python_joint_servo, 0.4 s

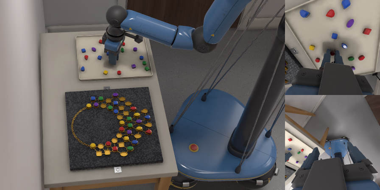R joints -27 28 86 0 -114 27, 532 11 141, 0 0 -100, 0 -100 0, 94. L joints 15 6 95 0 -102 -8, 463 319 22, 0 0 -100, 12 -99 0, 17. Torso joints 760. Base. Camera -69 1438 1387, 21 -58 -79, -90 -44 9
right.servo_j([-0.465, 0.480, 1.509, 0.000, -1.989, 0.465])
right.gripper.move(0.094)
left.servo_j([0.262, 0.113, 1.661, -0.002, -1.772, -0.137])
left.gripper.move(0.017)
torso.move(0.760)
base.move(0.000, 0.000, 0.000)

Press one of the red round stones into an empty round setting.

left.servo_j([0.263, 0.113, 1.682, -0.002, -1.794, -0.139])
left.gripper.move(0.000)
